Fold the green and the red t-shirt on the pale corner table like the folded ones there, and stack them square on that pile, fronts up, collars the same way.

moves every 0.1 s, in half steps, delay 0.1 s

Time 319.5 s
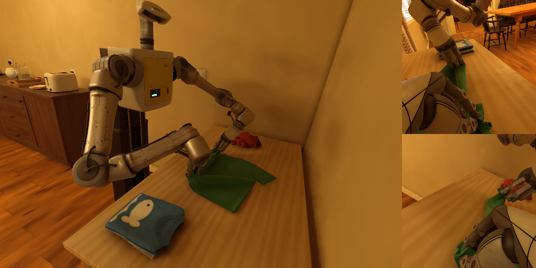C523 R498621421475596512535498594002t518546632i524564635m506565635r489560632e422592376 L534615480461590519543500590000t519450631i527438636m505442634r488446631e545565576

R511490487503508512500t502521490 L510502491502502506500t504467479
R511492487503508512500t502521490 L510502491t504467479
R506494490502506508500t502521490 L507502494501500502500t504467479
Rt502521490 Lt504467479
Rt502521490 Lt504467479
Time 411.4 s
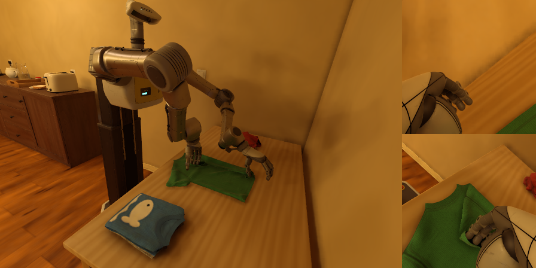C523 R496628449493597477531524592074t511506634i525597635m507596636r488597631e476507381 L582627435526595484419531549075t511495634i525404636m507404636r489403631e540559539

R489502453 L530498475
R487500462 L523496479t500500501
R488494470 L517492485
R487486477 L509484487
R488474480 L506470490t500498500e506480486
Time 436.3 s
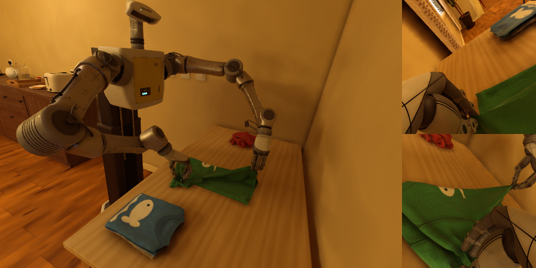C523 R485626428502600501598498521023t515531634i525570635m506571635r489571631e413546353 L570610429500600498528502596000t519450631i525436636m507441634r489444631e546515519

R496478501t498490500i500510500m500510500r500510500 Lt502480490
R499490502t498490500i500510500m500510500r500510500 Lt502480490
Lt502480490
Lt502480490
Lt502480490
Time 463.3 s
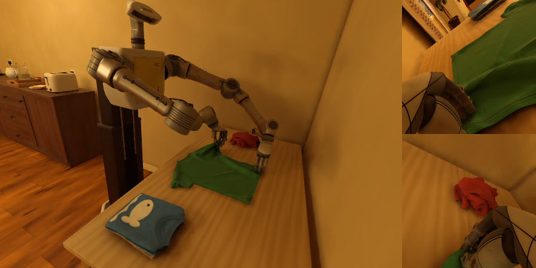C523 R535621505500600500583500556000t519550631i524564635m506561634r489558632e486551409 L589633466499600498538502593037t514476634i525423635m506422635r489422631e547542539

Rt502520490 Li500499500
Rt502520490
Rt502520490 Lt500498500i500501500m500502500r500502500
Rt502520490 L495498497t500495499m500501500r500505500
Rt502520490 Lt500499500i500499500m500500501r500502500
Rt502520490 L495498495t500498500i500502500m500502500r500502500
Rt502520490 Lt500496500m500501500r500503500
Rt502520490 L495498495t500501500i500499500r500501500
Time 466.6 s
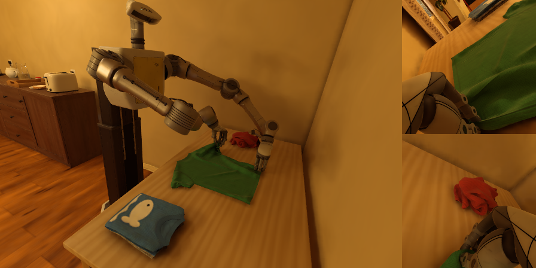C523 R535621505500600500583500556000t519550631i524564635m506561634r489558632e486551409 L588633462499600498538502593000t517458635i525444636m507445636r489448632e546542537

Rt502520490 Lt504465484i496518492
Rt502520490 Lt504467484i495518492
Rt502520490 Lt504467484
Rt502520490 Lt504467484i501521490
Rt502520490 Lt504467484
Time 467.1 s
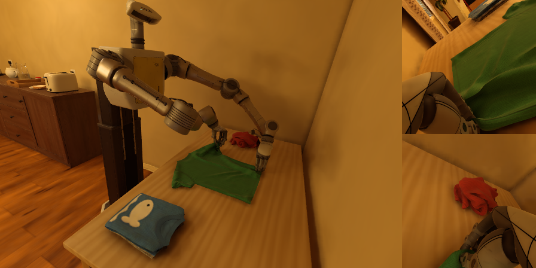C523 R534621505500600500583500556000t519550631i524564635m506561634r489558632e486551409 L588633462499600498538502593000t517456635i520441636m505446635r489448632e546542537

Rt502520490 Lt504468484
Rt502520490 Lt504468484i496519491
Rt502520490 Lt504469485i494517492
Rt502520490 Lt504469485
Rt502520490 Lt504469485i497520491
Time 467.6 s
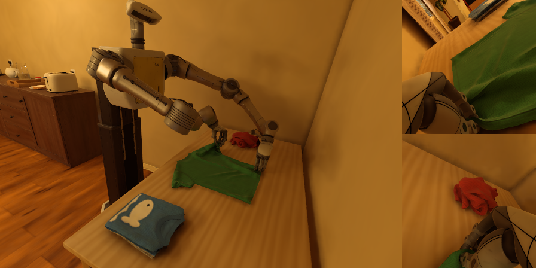C523 R534621505500600500583500556000t519550631i524564635m506561634r489558632e486551409 L588633462499600498538502593000t518455634i526443636m505445635r489448632e546542537

Rt502520490 Lt504469485
Rt502520490 Lt504469485i494518492
Rt502520490 Lt504469485
R496496493500502500500t502520490 L493496498504500499500t504469485i493517492
R491494484500506500500t502520490 L493490496507498496500t504469485i492515493
R486490473500508500500t502520490e492496477 L492486492511496493500t504469485
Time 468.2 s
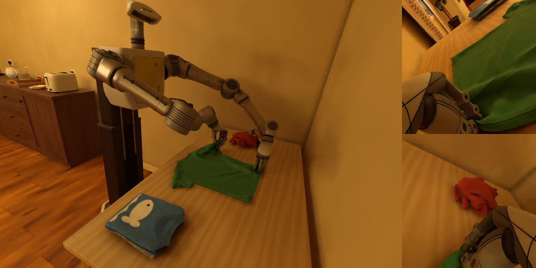C523 R534621504500600500584500555000t519550631i524564635m506561634r489558632e485551407 L588633462500600499538501593000t518455634i530445635m505445635r489448632e547540537

R482490465500510500500t502520490e488496472 L490480488514494492500t504469485m501510495
R482488464500510500500t502520490e487496468 L490478486517494493500t504469485
R482488464500510500500t502520490e486500471 L490478488517494493500t504469485
R485490467500510500500t502520490e486500473 L489482491514494492500t504469485
R486490473500510500500t502520490e488498478 L492482492512496492500t504469485
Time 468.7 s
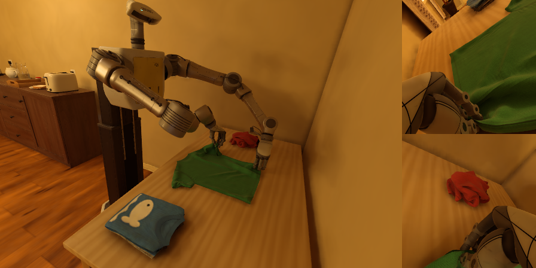C523 R530618496500600500588500547000t519550631i524564635m506561634r489558632e482551400 L586629459506599512532486594000t518454634i530446635m507445636r489448632e548529533

R489494482t502520490 L493488496507498496500t504469485
Rt502520490 Lt504469485
Rt502520490 Lt504469485
R498498501t502520490 Lt504469485
Rt502520490 L498498499t504469485
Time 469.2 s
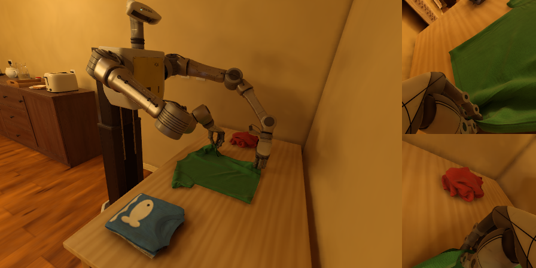C523 R529618493500600500590500544000t519550631i524564635m506561634r489558632e480551398 L586627459509598517531482593000t518454634i530445635m507445636r489448632e548527531

Rt502520490 Lt504469485
Rt502520490 Lt504469485
Rt502520490 Lt504469485
R496498493500504500500t502520490 L495496497504498499500t504469485
R490500478500508500500t502520490 L493494491507496496500t504469485
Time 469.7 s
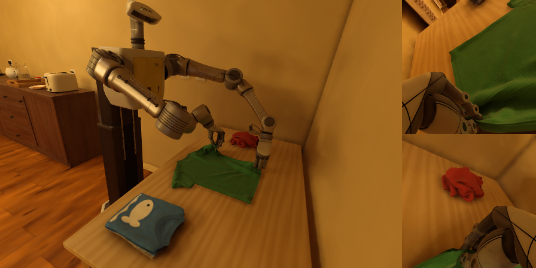C523 R529617493500600500590500543000t519550631i524564635m506561634r489558632e480551398 L586627459509598517530481593000t518454634i530445635m507445636r489448632e548526531

R482500465500510500500t502520490 L489490484511494493500t504469485
R479502460500512500500t502520490 L489488482512492490500t504470485
R481502462499512498500t502520490 L488490480512492490500t504470485e493490467
R482504465500512500500t502520490 L489492482511494493500t504470485
R485506467498512501500t502520490 L491494484511494493500t504470485
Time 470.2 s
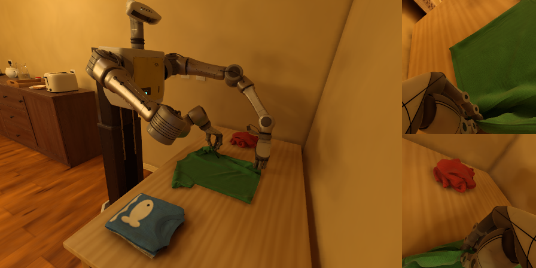C523 R525618483500600500594500534000t519550631i524564635m506561634r489558632e474554391 L584625455514595527523470593000t518454634i530445635m507445636r489448632e547521524

R485506467498512501500t502520490e482504480 L491494482511492493500t504470485
R483506467500512500500t502520490e482502478 L489498482512492490500t504470485e486500462
R485506469500512500500t502520490 L489498482510494491500t504470485
R486508471500512500500t502520490 L489500484510494491500t504470485
R486510473500512500500t502520490 L491500484510494491500t504470485
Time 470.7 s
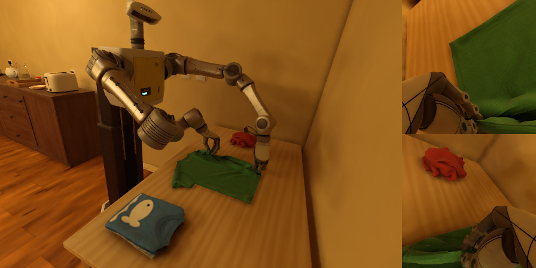C523 R521620475500600500597500523000t519550631i524564635m506561634r489558632e469555386 L582625451518591537515461591000t518454634i530445635m507445636r489448632e544518515

R484512473500512500500t502520490 L491500484510494491500t504470485e484508465
R486514473498512501500t502520490 L489504484510494491500t504470485e485516467
R487514477498512501500t502520490 L491506482510492491500t504470485e482522465
R490514478500512500500t502520490 L491506484510492491500t504470485
R491512482500510500500t502520490 L492504486507494494500t504470485
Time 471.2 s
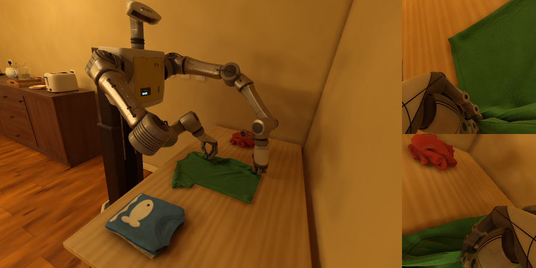C523 R518624469500600500599500513000t519550631i524564635m506561634r489558632e463559382 L580626446522586546506452587000t518454634i530445635m507444636r489448632e540519506

R493506489t502520490 L494500493503498497500t504470485
Rt502520490 Lt504470485
Rt502520490 Lt504470485
Rt502520490 Lt504470485
Rt502520490 Lt504470485
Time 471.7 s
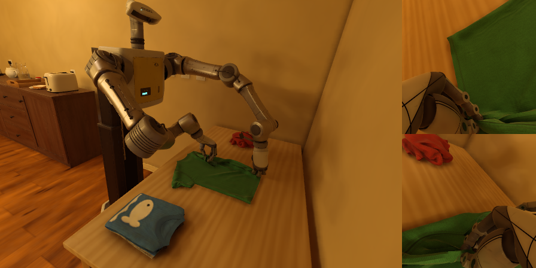C523 R517625467500600500599500511000t519550631i524564635m506561634r489558632e462560382 L580627445523585547504450587000t518454634i530445635m507444636r489448632e539520504

Rt502520490 Lt504470485
R499500502t502520490 Lt504470485
Rt502520490 Lt504470485
Rt502520490 Lt504470485
Rt502520490 Lt504470485
Rt502520490 Lt504470485
Rt502520490 Lt504470485
R498500499500502500500t502520490 L498498501t504470485
R492502494500504500500t502520490 L498500499501500498500t504470485
R489504491499506498500t502520490 L495502497501498498500t504470485e497522497
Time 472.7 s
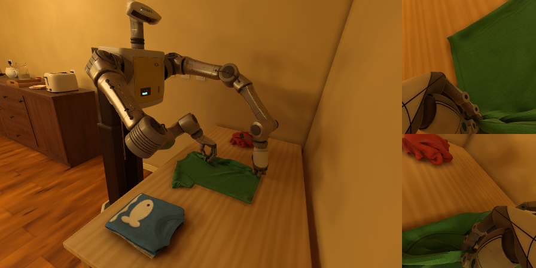C523 R517625467500600500600500509000t519550631i524564635m506561634r489558632e462561382 L580627445523585548504450587000t518454634i530445635m507444636r489448632e539520504

R486506487499506498500t502520490 L495502497501498498500t504470485e498524499
R486508487500506500500t502520490 L498504499501498498500t504470485e496524495
R488508487500508500500t502520490 L497504497501498498500t504470485e492518494
R488508487500508500500t502520490 L495504497501498498500t504470485e496524493
R488508487498506501500t502520490 L495502497501498498500t504470485e495520497
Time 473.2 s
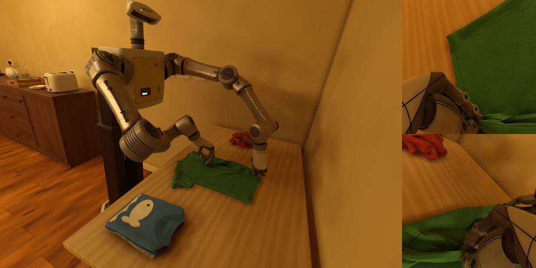C523 R514627463500600500600500503000t519550631i525564635m506561634r489558632e458563380 L580628444524584549502449586000t518454634i530445635m507444636r489448632e538523503

R489508489498506501500t502520490 L496502499501498498500t504470485e496522495
R489504491t502520490 L498500499t504470485
R493502496500502500500t502520490 L498500501t504470485
Rt502520490 Lt504470485
Rt502520490 Lt504470485
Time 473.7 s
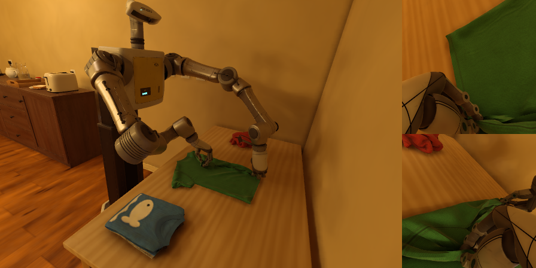C523 R512629461500600500600500500000t519550631i525564635m506561634r489558632e455564379 L579629443525583550501448586000t518454634i530445635m507444636r489448632e538524503

Rt502520490 Lt504470485
Rt502520490 Lt504470485
Rt502520490 Lt504470485
Rt502520490 Lt504470485
Rt502520490 Lt504470485
Rt502520490 Lt504470485
Rt502520490 Lt504470485
Rt502520490 Lt504470485
Rt502520490 Lt504470485
Rt502520490 Lt504470485
Rt502520490 Lt504470485
Rt502520490 Lt504470485
Rt502520490 Lt504470485
Rt502520490 Lt504470485
Rt502520490 Lt504470485
Rt502520490 Lt504470485
Rt502520490 Lt504470485
Rt502520490 Lt504470485
Rt502520490 Lt504470485
Rt502520490 Lt504470485
Rt502520490 Lt504470485
Rt502520490 Lt504470485
Rt502520490 Lt504470485
Rt502520490 Lt504470485
Rt502520490 Lt504470485
Rt502520490 Lt504470485
Rt502520490 Lt504470485
Rt502520490 Lt504470485
Rt502520490 Lt504470485
Rt502520490 Lt504470485
Rt502520490 Lt504470485
Rt502520490 Lt504470485
Rt502520490 Lt504470485
Rt502520490 Lt504470485
Rt502520490 Lt504470485
Rt502520490 Lt504470485
R498500501t501517492i498484494m500496498 L499498502496500501500t503474488i492513494m499509495r500499500
R496502501t501514494i498486495 L499498502489500505500t501485494i493507497m499505497r500498500
R494506502t500511496i498487496m500497499r500501500 L499500502483500507500t500500499i495499499m500498499r500493500
R494506502t499502500i499492498m500499500r500502500 L498500501481500507500t499505501i497496500m500496500
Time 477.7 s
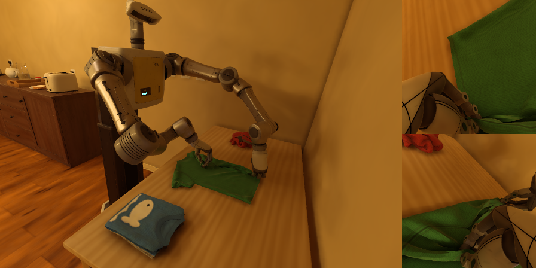C523 R512630461500600500600500500000t519550631i525564636m506561634r489558632e455565379 L579629443522587545502454589000t518454634i526442636m506443636r489446631e540525506

R492504502t498490502i500499499m500503501r500506500 L498498499482500509500i498498499m500497499r500494500
R492502500t498489503i500499500m500501501r500504500 L498498499482500509500t499505500i499498499m500498499
R492502500t498486502i500502500m500504501r500505500 L497498497482500509500t499504500i499497500m500497500r500496500
R492502500r500503500 L499498496481500507500i500497500
R492500500t499495500i500503500m500504500r500504500 L496498495481498507500t500502500m500497501r500497500
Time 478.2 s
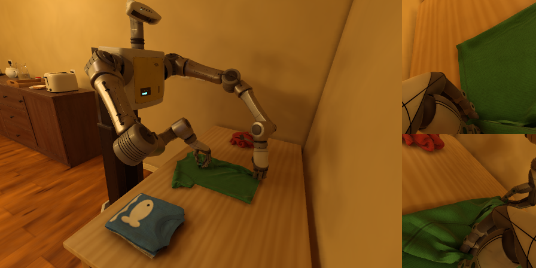C523 R510631461500600500600500500013t516536634i525565636m506564635r489565631e454566379 L579630441515594530505469595007t517461635i524438635m507438635r489438631e543528515

R490500501i500503500 L498496494481496507500t500502500i501498500m500498500r500498500
R488500501t500499500i500503500m500503500r500503500 L495496491482496509500t500503500i500497501m500497500r500497500
R488500501e499498498 L497496488481496507500i500497501m500497500r500497500
R490500501t499497500i500503500m500503500r500503500e499496498 L494498487481494507500t500502500i500497500m500497500r500497500
R490500501e497498497 L494498485481494507500t500502500
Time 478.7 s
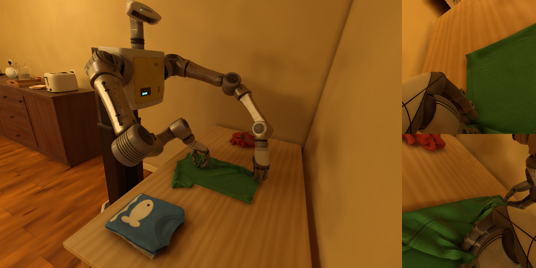C523 R508631461500600500600500500019t516533634i525569636m506569635r489569632e453566379 L578629438507599515503485599014t516464635i525434636m507434636r489434631e545534522

R490500501t499497500i500503500m500503500r500503500e497500497 L492498488483496507500t500502500i500498500m500498500r500498500
R490498501 L492500486483496507500t500502500i500498500r500498500
R492498500t500497500i500503500m500503500r500503500 L492498486485496506500t500502500i500498500m500497500r500497500
Rt499494500i500505500m500505500r500506500 L490500486t500502500i500498500
R494496502t499491500i500508500m500508500r500509500 L489498484t500502500i500498500m500498500r500498500
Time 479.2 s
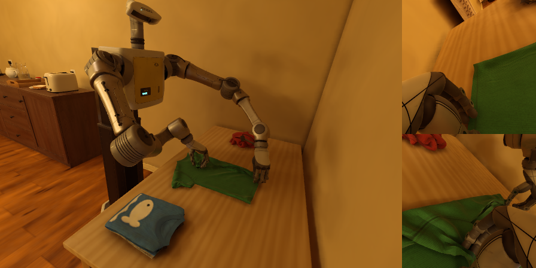C523 R506631461500600500600500500028t515528634i525573636m506573635r489574632e452567378 L576630433501600503500497600020t516467635i525431635m507431635r489431631e545540526

R494490502t498490500i500510500m500510500r500510500 L489498482t500502500i500498500
R496482501t499491500i500509500m500509500r500508500 L489496484t500503500i500498500m500498500r500498500
R498474501i500505500 L492498486t499505500i500495500m500494500r500495500
R499468502 L490496486500496500500t499508500i500492500m500491500r500491500
R497468503 L488492485498490501500t498510500i500489500m500489500r500489500
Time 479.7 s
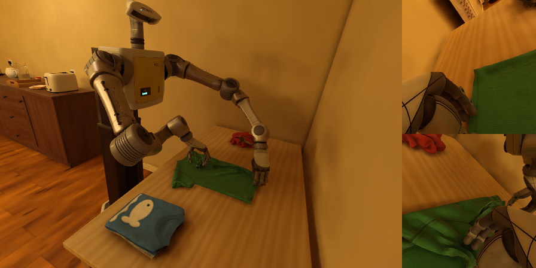C523 R506627461500600500600500500051t513517634i525584636m506585635r489585632e453565377 L574630429501600503499497600031t515473635i525426635m507425636r489425631e543540522

R494470502500494500500e508476490 L488482487498484501500t499508500i500491500
R493472498500486500500e505466480 L489476489498482501500r500495500
R492474492500480500500e499460473 L487468489498484501500
R489476489500478500500e492458469 L484464488498484501500
R486476485500478500500 L486458487498482501500
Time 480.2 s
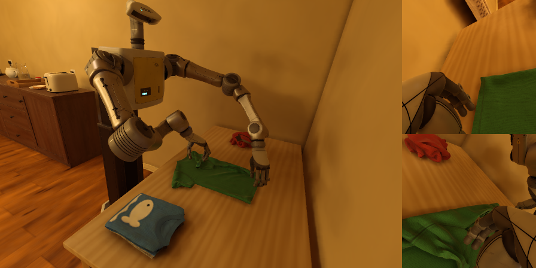C523 R504620460500600500599500512051t513517634i525584636m506585635r489585632e453557373 L571624425500600501485499599047t513481635i525417636m507417636r489416631e545530521

R485476481500478500500 L485454490498482501500
R488482485500482500500 L488464493498488501500
L493480498
hold
hold
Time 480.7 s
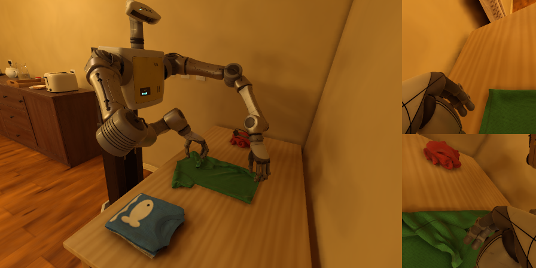C523 R502617457500600500597500524051t513517634i525584636m506585635r489585632e450551368 L569617423500600500476500597047t513481635i525417636m507417636r489416631e545520519

hold
hold
R492500488500496500500t500501500m500499500 L493498496499502498500i500501500r500501500
R486502473500490500500t500502500i500499500m500498500r500499500 L490502488499504498500m500501500
R481504460500486500500 L486504481500508500500t500499500
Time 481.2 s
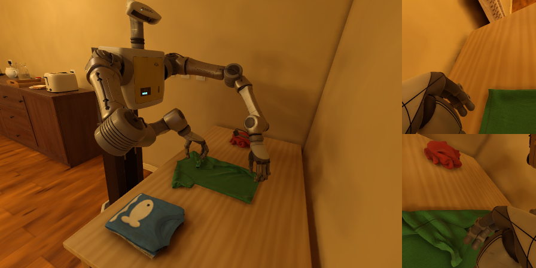C523 R501617454500600500596500527050t513518634i525584636m506584635r489585632e447549365 L569618422500600500477500597047t513481635i525417636m507417636r489417632e545521518

R477506453502486499500t500502500i500498500r500498500 L485506477498510501500i500501500r500501500
R475506449502484499500t500504500i500498500m500499500e445460459 L485506475498510501500i500501500m500501500
R472506445500482500500t500501500m500498500r500498500e444456462 L485506475498510501500t500499500i500502500m500501500r500502500
R471506441499480498500t500504500i500497500e442450464 L484508473499510498500r500501500
R471506440499478498500t500501500i500499500r500498500e439450467 L482508472499512498500t500499500m500501500r500501500
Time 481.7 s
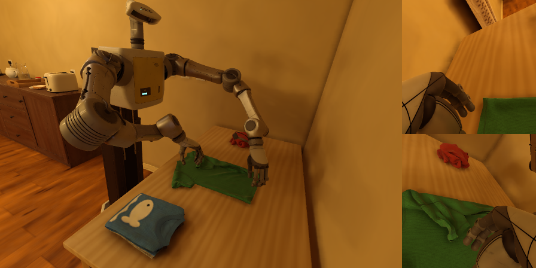C523 R494619441501600500591499542044t514521634i525581636m506581635r489582632e432540356 L565620416500600499486501599044t514480635i525419636m507419635r489419632e543528514

R470506438500478500500i500499500 L482508472498512501500r500501500
R470506438500480500500i500499500m500499500 L482508472498512501500t500498500
R473506441500480500500 L484506473498512499500i500501500m500501500
R474506443500482500500t500501500m500498500r500499500 L484506473498512499500i500502500m500502500r500501500
R475506449502482499500i500499500 L485506477498510501500
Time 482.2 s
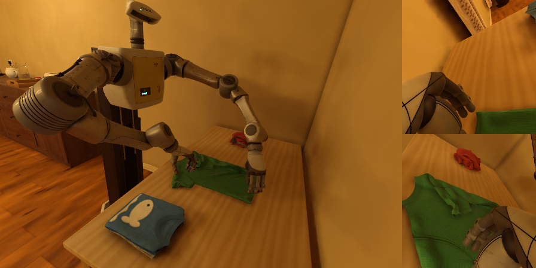C523 R487620425502600501582498558041t514522634i525580636m506580635r489581632e418528350 L561622408500600498497502600041t514478635i525421635m507421635r489420632e539536508

R477506453500484500500i500498500r500498500 L486506479498508501500t500499500r500502500
R481504460500486500500t500504500i500497500 L486504481500508500500
R485502467501488502500t500501500i500499500m500499500 L490502486499506498500
R491502482 L492500494
R496500495
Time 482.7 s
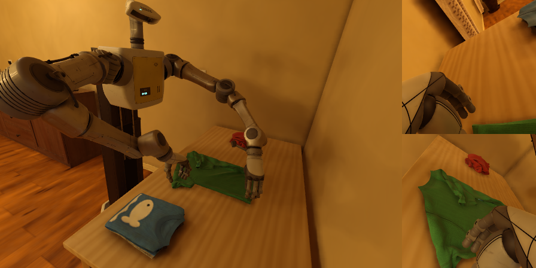C523 R483622415502600502574498567037t514524634i525577636m506578635r489579632e412521349 L559624403500600498503502600039t514477635i525422635m507422635r489422631e535540504

L499498502
hold
hold
R499498502
hold
R500504508499494498500 L497500505
